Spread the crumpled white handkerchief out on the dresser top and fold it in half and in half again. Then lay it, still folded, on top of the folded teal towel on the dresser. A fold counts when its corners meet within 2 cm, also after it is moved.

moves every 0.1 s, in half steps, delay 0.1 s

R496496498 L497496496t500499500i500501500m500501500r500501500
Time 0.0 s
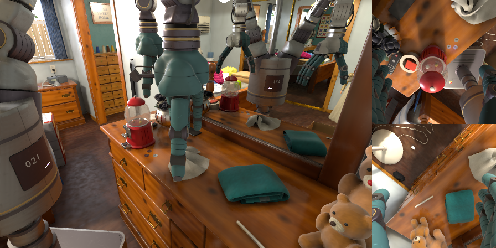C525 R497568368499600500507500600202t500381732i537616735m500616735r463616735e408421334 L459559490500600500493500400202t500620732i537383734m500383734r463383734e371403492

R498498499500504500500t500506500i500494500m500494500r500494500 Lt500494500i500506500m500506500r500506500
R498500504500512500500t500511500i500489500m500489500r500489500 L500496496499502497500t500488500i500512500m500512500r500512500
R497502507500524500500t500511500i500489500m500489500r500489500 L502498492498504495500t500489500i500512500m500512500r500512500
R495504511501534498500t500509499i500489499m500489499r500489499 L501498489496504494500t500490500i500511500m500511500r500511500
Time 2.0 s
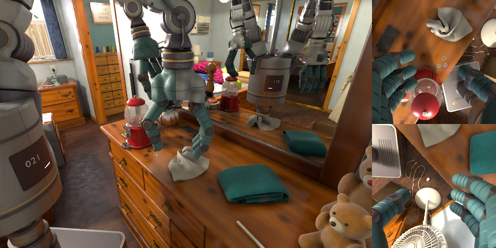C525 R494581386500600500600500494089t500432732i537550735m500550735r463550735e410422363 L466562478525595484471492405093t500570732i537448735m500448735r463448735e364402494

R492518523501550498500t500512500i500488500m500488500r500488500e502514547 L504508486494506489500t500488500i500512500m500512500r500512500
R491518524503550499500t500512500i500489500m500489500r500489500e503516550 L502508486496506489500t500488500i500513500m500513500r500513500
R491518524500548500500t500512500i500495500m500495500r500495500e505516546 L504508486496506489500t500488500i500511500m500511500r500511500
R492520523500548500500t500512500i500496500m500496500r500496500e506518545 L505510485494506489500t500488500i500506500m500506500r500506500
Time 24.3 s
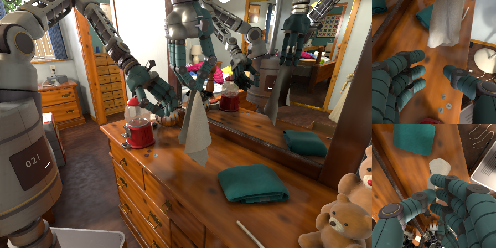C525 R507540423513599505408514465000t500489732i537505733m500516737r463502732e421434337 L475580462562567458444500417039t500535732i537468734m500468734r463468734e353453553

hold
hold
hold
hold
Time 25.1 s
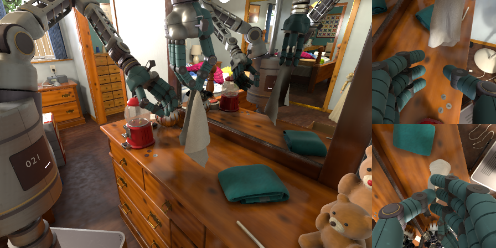C525 R507540423513599505408514465000t500489732i537505733m500516737r463502732e421434337 L475580462562567458444500417039t500535732i537468734m500468734r463468734e353453553

hold
hold
hold
hold
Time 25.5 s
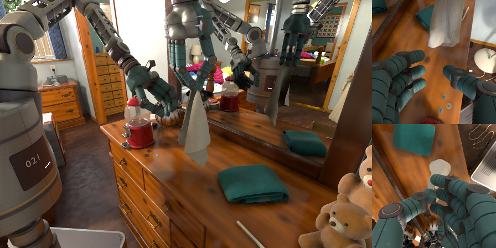C525 R507540423513599505408514465000t500489732i537505733m500516737r463502732e421434337 L475580462562567458444500417039t500535732i537468734m500468734r463468734e353453553

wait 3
R497490496500492500500 L497496496498502499500
R497484496500484500500 L498496495
R497478496500476500500 L499496493499504497500
R497476496500470500500 L498496490497506496500
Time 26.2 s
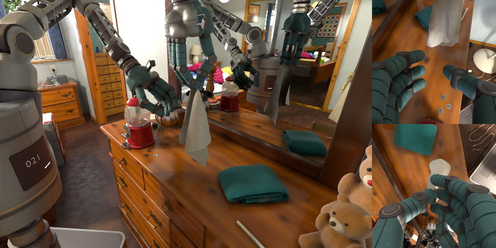C525 R507539423513599506410514459000t500489732i537505733m500516737r463502732e421434336 L475580461561566457443500418039t500535732i537468734m500468734r463468734e352454553

R497474496500468500500 L498496490497506496500
R496472498500466500500 L498496490497504496500
R497472496500466500500 L498496490497504496500
R499472497500466500500 L498496490497506496500
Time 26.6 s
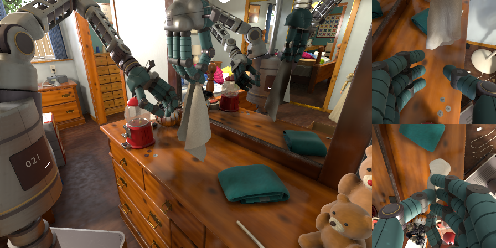C525 R507534423511599508422514439000t500489732i537505733m500516737r463502732e421435334 L475580459561564454440499420039t500535732i537468734m500468734r463468734e352457555

R499472497500466500500 L498496490497506496500
R497474496500464500500 L500498491497506496500
R497474496500466500500 L498496490497506496500
R498472495500466500500 L498496490497506496500
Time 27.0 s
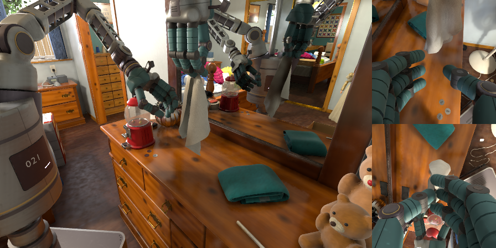C525 R507529423509599511442514420000t500489732i537505733m500516737r463502732e422437332 L476580458560562450436499423039t500535732i537468734m500468734r463468734e351460556

R497472496500466500500 L498496490497506496500
R499472497500466500500 L499496488497506496500
R498474499500468500500 L500496491497504496500
R499476497500472500500 L500496491497504496500
